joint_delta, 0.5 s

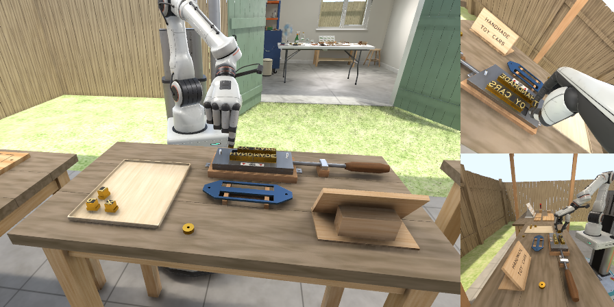R joints -24 -17 134 -58 41 61, 514 114 946, 11 -2 -99, 96 -25 12, 5, tips 22 49 176, 22 86 178, 9 64 89, -14 61 79, -31 59 72. Torso joints 402. Base. Camera 1246 -39 1294, -86 17 -47, 20 98 -1

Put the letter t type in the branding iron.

R639512509684313394495t501512496i501489497m500500500r500500500l501500500 B500500500
